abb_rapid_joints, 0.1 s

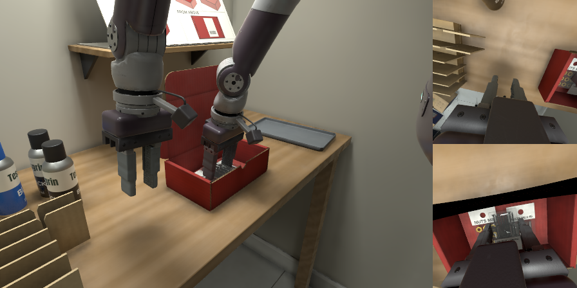R joints -28 58 31 63 -15 21 41, 498 21 29, 16 -2 -99, 2 -100 2, 57. L joints 5 45 22 89 -15 23 9, 473 248 103, 0 10 -99, 0 -99 -10, 31. Torso joints 757. Base. Camera 129 446 347, 60 -68 -41, -75 -67 2
T_ROB_R: MoveAbsJ [-28.0,57.9,30.9,63.1,-15.2,20.6,40.6], vmax, fine, tool0;
T_ROB_R: g_MoveTo 57.4;
T_ROB_L: MoveAbsJ [4.8,45.4,21.9,89.4,-15.1,23.4,8.7], vmax, fine, tool0;
T_ROB_L: g_MoveTo 30.9;
Set_torso [757.5];
Set_base [0.0,0.0,0.0];

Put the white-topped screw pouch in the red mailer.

T_ROB_R: MoveAbsJ [-28.1,58.0,30.8,63.1,-15.1,20.8,40.5], vmax, fine, tool0;
T_ROB_R: g_MoveTo 70.4;
T_ROB_L: MoveAbsJ [4.9,45.5,21.9,89.3,-15.1,23.5,8.7], vmax, fine, tool0;
Set_base [0.0,0.1,0.0];
